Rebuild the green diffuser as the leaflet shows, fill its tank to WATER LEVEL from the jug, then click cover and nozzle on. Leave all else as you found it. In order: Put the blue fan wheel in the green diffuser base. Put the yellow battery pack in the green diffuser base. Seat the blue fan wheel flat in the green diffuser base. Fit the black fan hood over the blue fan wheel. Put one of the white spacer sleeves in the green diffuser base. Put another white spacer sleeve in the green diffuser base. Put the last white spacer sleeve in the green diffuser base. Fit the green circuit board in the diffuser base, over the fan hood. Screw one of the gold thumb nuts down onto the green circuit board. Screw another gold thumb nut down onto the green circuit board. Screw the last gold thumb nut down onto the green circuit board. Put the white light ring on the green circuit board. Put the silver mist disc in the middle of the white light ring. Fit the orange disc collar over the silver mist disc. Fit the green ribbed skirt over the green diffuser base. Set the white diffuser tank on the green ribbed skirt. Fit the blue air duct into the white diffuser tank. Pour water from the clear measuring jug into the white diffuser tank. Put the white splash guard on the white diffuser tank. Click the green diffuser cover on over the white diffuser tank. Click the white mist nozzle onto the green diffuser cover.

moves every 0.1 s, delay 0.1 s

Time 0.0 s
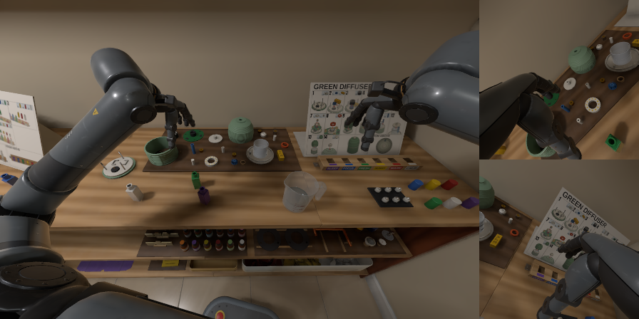C544 R582566343500600501521499598096t517487622i529606624m506607625r482607621e624538242 L455573354501600500478500402096t517513622i529394623m506393625r482393621e390578285 E512544

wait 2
Rr501490501
Rr504458495
Rr505437468
Rr504448448
Rr501476454
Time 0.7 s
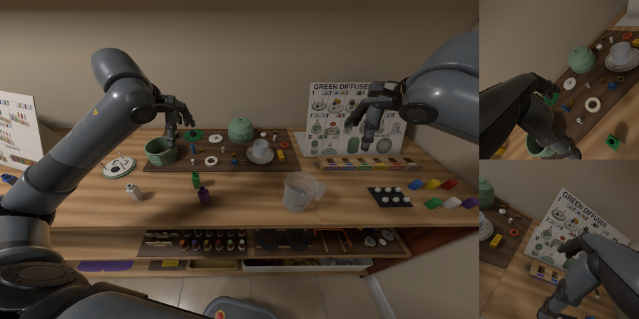C544 R582566343500600501521499598096t517487622i529606624m506607625r486564614e624538242 L455573354501600500478500402096t517513622i529394623m506393625r482393621e390578285 E512544

hold
Rr500500493
Rr500501497
R500498500 L500498500
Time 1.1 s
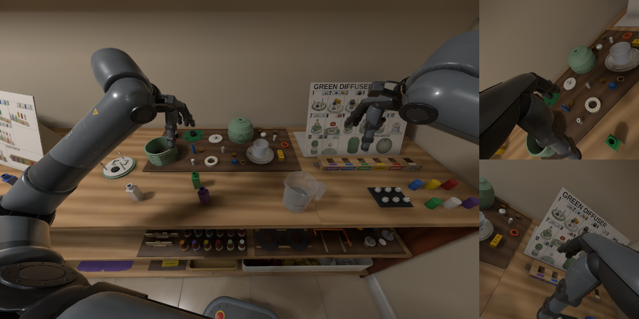C544 R582566343500600501521499598096t517487622i529606624m506607625r487540568e624538242 L455573354501600500478500402096t517513622i529394623m506393625r482393621e390578285 E512544

R500492500e500492500 L500492500e500492500
R500484500e500483500 L500484500e500483499
R500477499e500478500 L500477499e500478500
R500473499e500477501 L500473499e501476502
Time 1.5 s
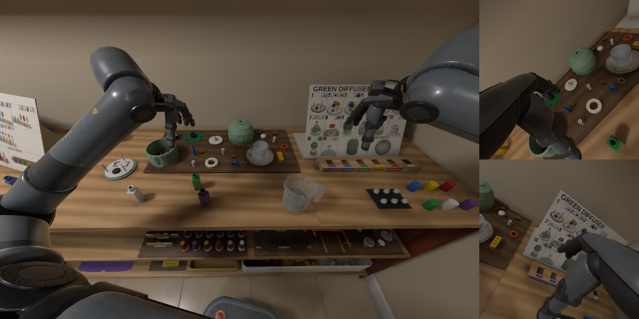C544 R582566343500600501521499598096t517487622i529606624m506607625r487541567e624538242 L455573354501600500478500402096t517513622i529394623m506393625r482393621e390578285 E512544

R500473500e500477501 L500473500e501476503
R500478500e500478500 L500478500e500478500
R500479500e500479500 L500479500e500479500
R500479500e500479500 L500479500e500479500
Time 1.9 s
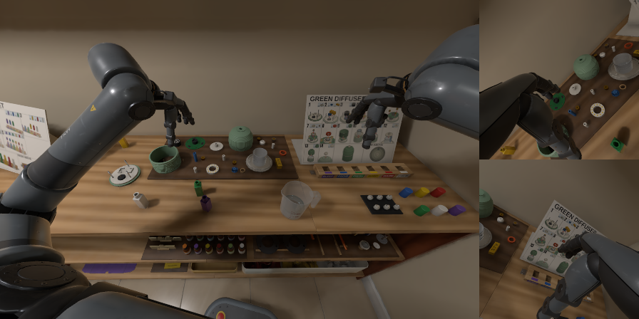C544 R582565343500600501521499598096t517487622i529606624m506607625r487541567e624537242 L455572354501600500478500402096t517513622i529394623m506393625r482393621e390576286 E512544

R500479500e500479500 L500480500e500479500
R500481500e500480500 L500482500e499480499
R500486500e500482499 L500486500e499483497
R500493500e501488499 L500493500e499490497
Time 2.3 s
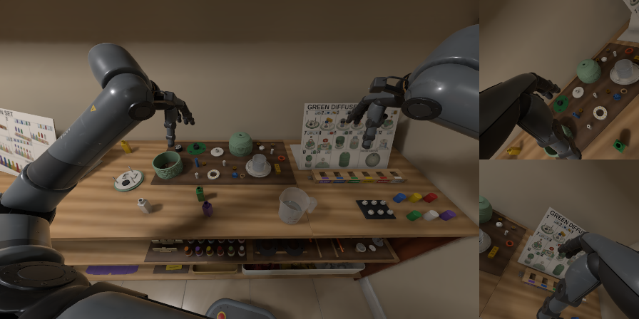C544 R582564344500600501521499598096t517487622i529606624m506607625r487541567e624538243 L455572354501600500478500402096t517513622i529394623m506393625r482393621e390577286 E512544

hold
hold
L500499500
hold
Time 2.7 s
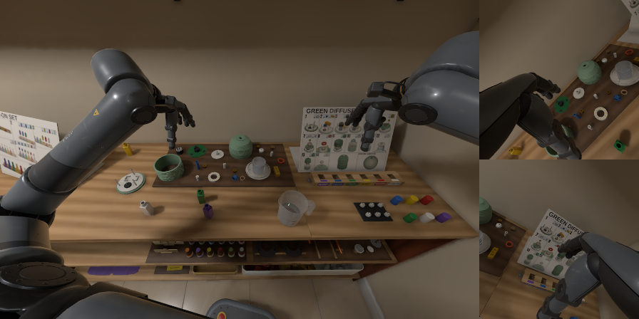C544 R582566344500600501521499598096t517487622i529606623m506607625r487541567e624538242 L455574354501600500478500402096t517513622i529394623m506393625r482393621e390578285 E512544

hold
R500500499
R500501499500498500500
R500502499499496500500e501508501
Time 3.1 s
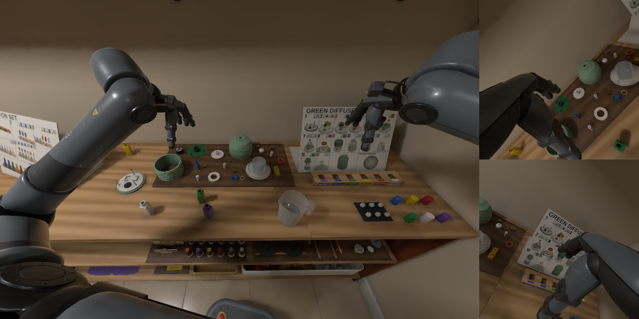C544 R582566343500600501520499598096t517487622i529606623m506607625r487541567e625538242 L455573354501600500478500402096t517513622i529394623m506393625r482393621e390578285 E512544

R500503499499495499500e501514504
R501505499499493499500e502515501
R503506498499491500500e502520500
R506507496498491501500e502523499
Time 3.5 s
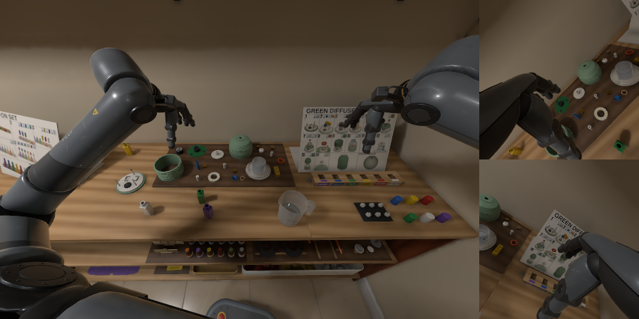C544 R583568343501600499509501600096t517487622i529606623m506607625r487541567e625545242 L455574354501600500478500402096t517513622i529394623m506393625r482393621e390578285 E512544

R510508495499491500500e502525497
R514509494499491500500e501529494
R520510492499491501500e501530491
R525511489500492501500e501529485
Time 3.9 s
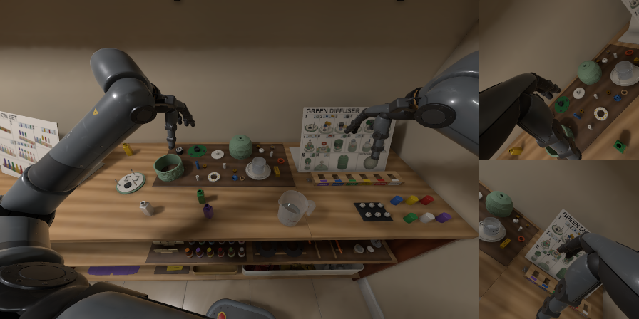C544 R588572340500600498497502600096t517487622i529606623m506607625r487541567e626554241 L455574354501600500478500402096t517513622i529394623m506393625r482393621e390578285 E512544

R530512486501494501500e500530481
R533512484501495501500e498529482
R535512482500496500500e497527481
R535512480500498500500e497521479
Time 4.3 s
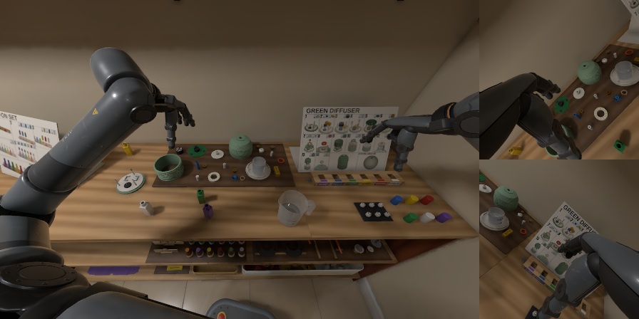C544 R602577334499600500488500599096t517487622i529606623m506607625r487541567e626568233 L455573354501600500478500402096t517513622i529394623m506393625r482393621e389578285 E512544

R534512479500499500500e497518478
R531510480500499499500e497514481
R525508483e497510485
R519506487e498505489
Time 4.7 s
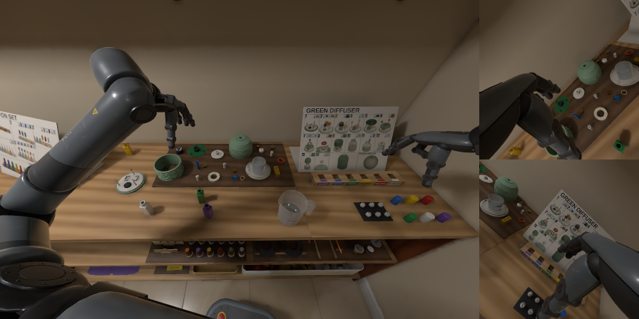C544 R617582324499600500486499599096t517487622i529606623m506607625r487541567e624577222 L455573354501600500478500402096t517513622i529394623m506393625r482393621e389578285 E512544

R511503492500501499500e499502493
R504501497e499502497
hold
R500500500
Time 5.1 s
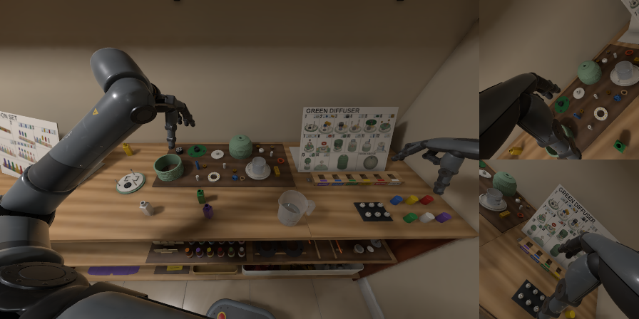C544 R621584322500600501487499599096t517487622i529606623m506607625r487541567e623579220 L455574354501600500478500402096t517513622i529394623m506393625r482393621e390578285 E512544

hold
hold
L495500498
L487501496
L476503493
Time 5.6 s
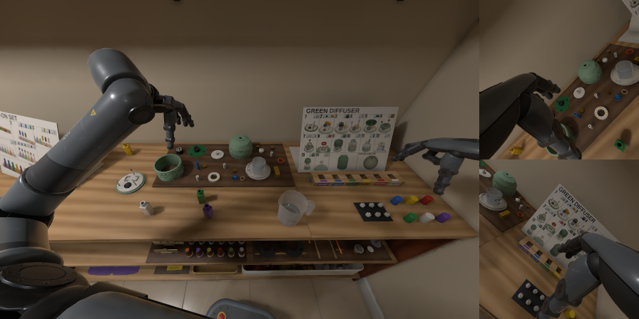C544 R621584322500600500487500599096t517487622i529606623m506607625r487541567e623579220 L454574353501600500478500402096t517513622i529394623m506393625r482393621e389578284 E512544

L465504490
L457504487
L453505486
L452505486
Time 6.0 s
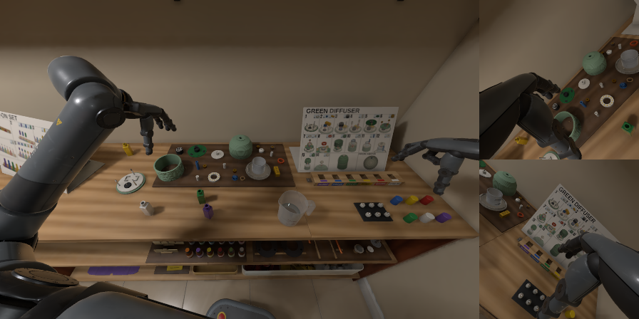C544 R621583322500600500487500599096t517487622i529606623m506607625r487541567e623579220 L435576348501600501479501402096t517513622i529394623m506393625r482393621e385586269 E512544

L453505487499500502500
L460504489
L470503492e498505483
L483502495e497499489
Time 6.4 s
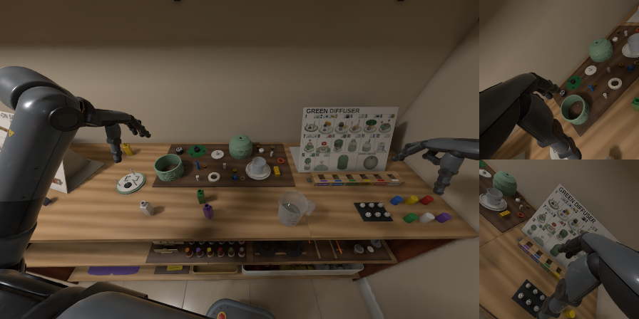C544 R621583322500600500487500599096t517487622i529606623m506607625r487541567e623579220 L418578344500600500479501402096t517513622i529394623m506393625r482393621e385590261 E512544

Le497498495
hold
hold
hold
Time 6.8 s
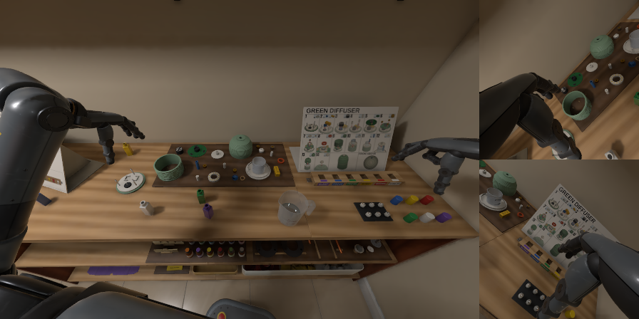C544 R621583322500600500487500599096t517487622i529606623m506607625r487541567e623578220 L415578343500600500479500402096t517513622i529394623m506393625r482393621e384590258 E512544

hold
hold
B500500504
B500500510
B500500518
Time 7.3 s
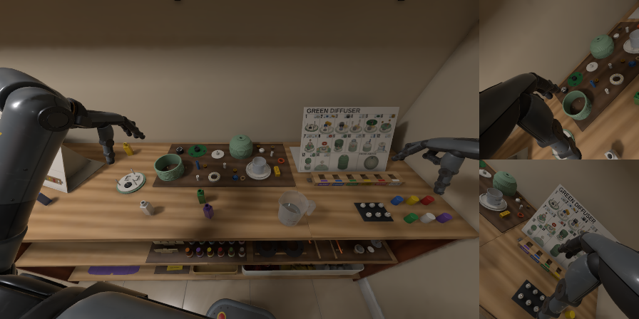C544 R621583322500600500487500599096t517487622i529606623m506607625r487541567e623578220 L415578343500600500479500402096t517513622i529394623m506393625r482393621e384590258 E512544

L499500500 B500500525
L498500500 B500500531
R499500501 B500500535
R499500501 L499500499 B500500540
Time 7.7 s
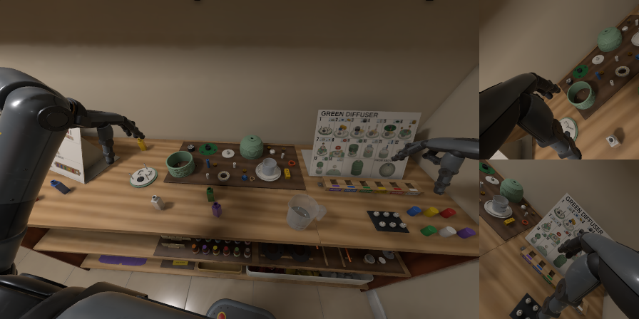C544 R621583322500600500487500599096t517487622i529606623m506607625r487541567e623578220 L415578343500600500479500402096t517513622i529394623m506393625r482393621e384590258 E512544

L499500499500499500500 B500500546
B500500552
B500500556
B500500560
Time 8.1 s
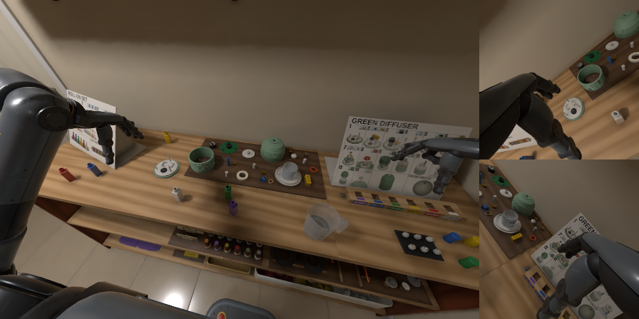C544 R620583322500600500487500599096t517487622i529606623m506607625r487541567e623578217 L415578343500600500480500402096t517513622i529394623m506393625r482393621e385590260 E512544

R499500500 B500500565
R499500500500499500500 B500500570
B500500573
B500500575
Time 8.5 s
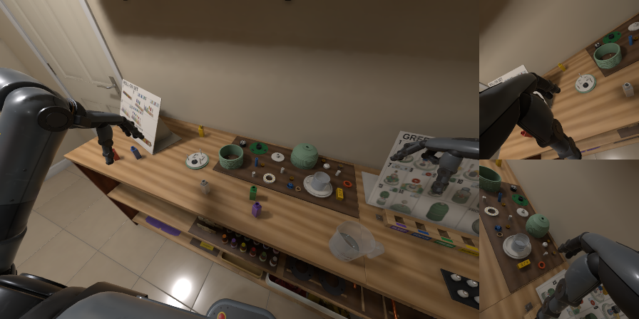C544 R620583322500600500486500599096t517487622i529606623m506607625r487541567e623578220 L415578343500600500479500402096t517513622i529394623m506393625r482393621e384590258 E512544

B500500578
R500499500 B500500580
B500500583
L499500499 B500500584
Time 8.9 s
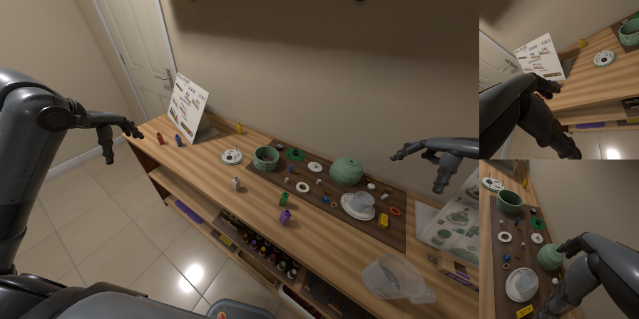C544 R620583323500600500486500599096t517487622i529606623m506607625r487541567e623578220 L415578343500600500479500402096t517513622i529394623m506393625r482393621e384590258 E512544

B500500585
B500500584
B500500584
B500500583
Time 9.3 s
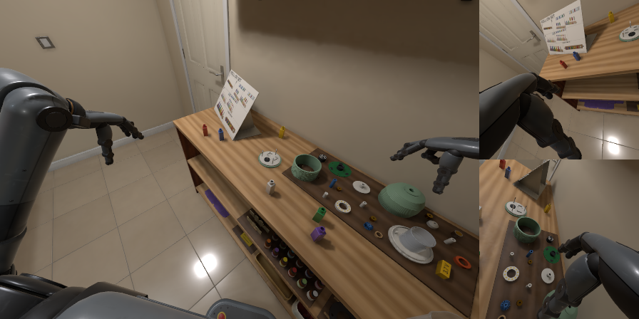C544 R620583323500600500486500599096t517487622i529606623m506607625r487541567e624578216 L415578343500600500479500402096t517513622i529394623m506393625r482393621e386590261 E512544

B500500582
B500500581
B500500580
B500500576
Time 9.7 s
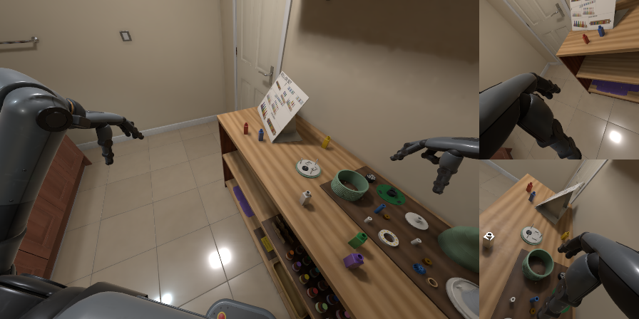C544 R620583323500600500486500599096t517487622i529606623m506607625r487541567e623578220 L415578343500600500479500402096t517513622i529394623m506393625r482393621e384590258 E512544

B500500572
B500500569
L501499500 B500500565
B500500561
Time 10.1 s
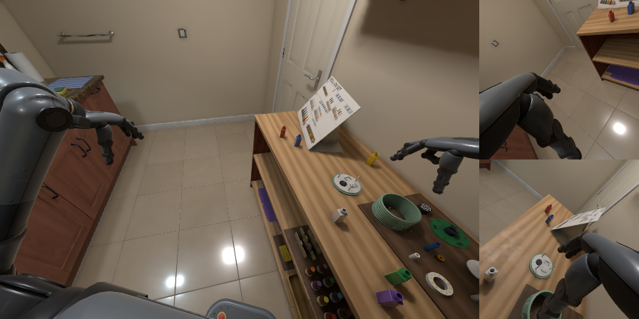C544 R620583323500600500486500599096t517487622i529606623m506607625r487541567e624578220 L415578343500600500479500402096t517513622i529394623m506393625r482393621e384590258 E512544

B500500556
R501500499 B500500552
L501500500 B500500546
B500500540
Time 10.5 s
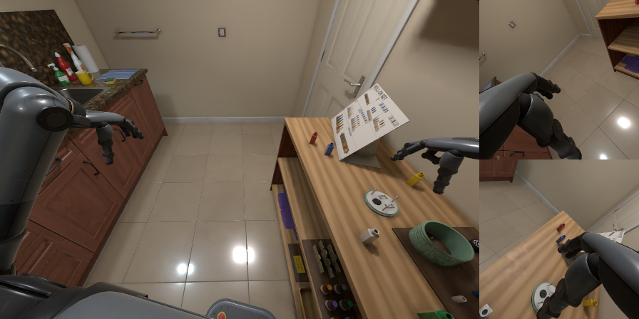C544 R620583322500600500486500599096t517487622i529606623m506607625r487541567e624578220 L415578343500600500479500402096t517513622i529394623m506393625r482393621e384590258 E512544

B500500535
B500500529
B500500523
R501500499 B500500516
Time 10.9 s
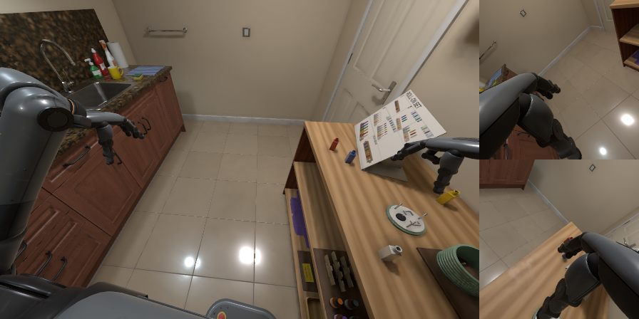C544 R620583322500600500486500599096t517487622i529606623m506607625r487541567e624578219 L415578343500600500479500402096t517513622i529394623m506393625r482393621e385590259 E512544

R501500498500501500500 L501500501 B500500510
hold
L501499500 B507500501
B519500500
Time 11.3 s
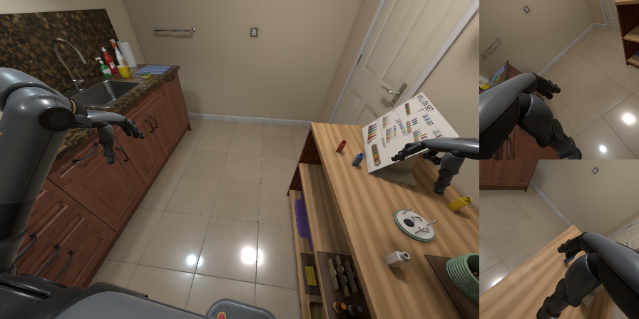C544 R621583322500600501487499599096t517487622i529606623m506607625r487541567e624578221 L415578343500600500479500402096t517513622i529394623m506393625r482393621e384590259 E512544

B533500500
B545500500
L501503506 B554500500
R501502504 B558500500
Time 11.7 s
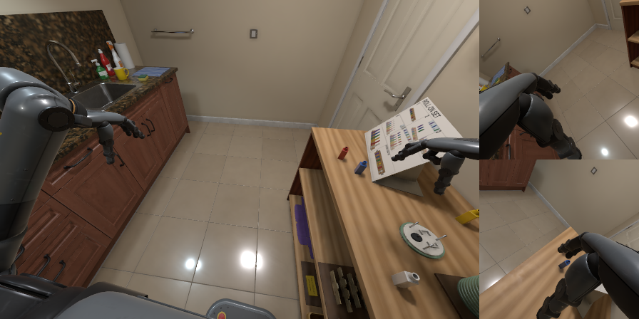C544 R621583322500600501487499599096t517487622i529606623m506607625r487541567e623579217 L415578343500600500479500402096t517513622i529394623m506393625r482393621e384590256 E512544

B558500500
B554500501
B547500501
B537500501
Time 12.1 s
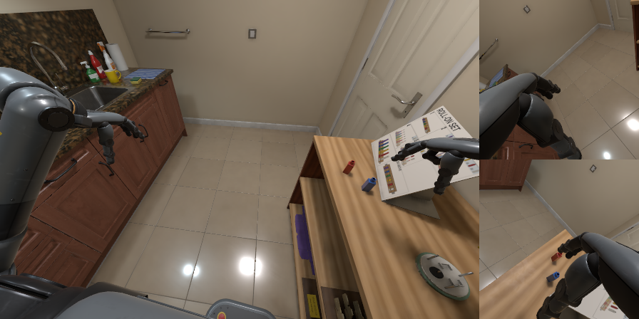C544 R621584322500600500487500599096t517487622i529606623m506607625r487541567e623578219 L415578343500600500479500402096t517513622i529394623m506393625r482393621e384590257 E512544

B524500500
hold
B501500495
B499500486
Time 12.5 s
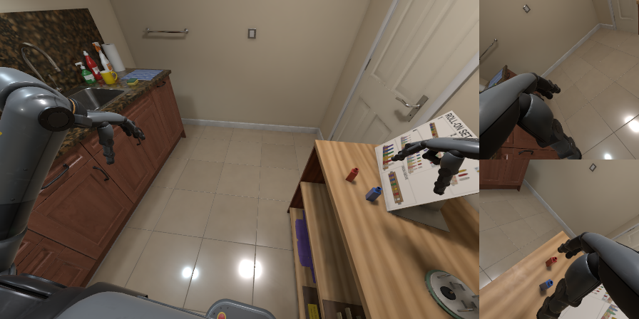C545 R621584322500600500487500599096t517487622i529606623m506607625r487541567e623578219 L415578343500600499479499402096t517513622i529394623m506393625r482393621e384590257 E512544

B500500475
R502502502 L502501503500501500500 B500500465
R503502502 B500500457
B500500449
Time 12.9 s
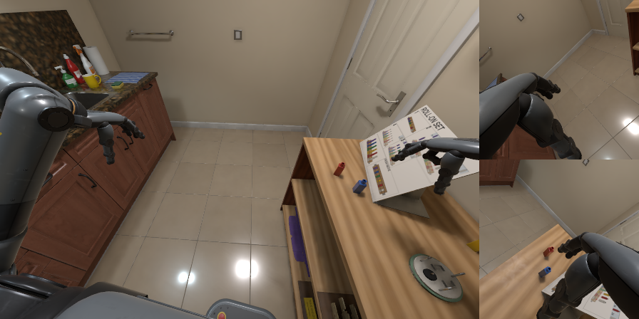C544 R621583322500600500487500599096t517487622i529606623m506607625r487541567e623578219 L416578343500600500479500402096t517513622i529394623m506393625r482393621e384590257 E512544

R500499497 L501498498 B500500443
B500500436
R500500499 L501500500 B500500431
B500500426
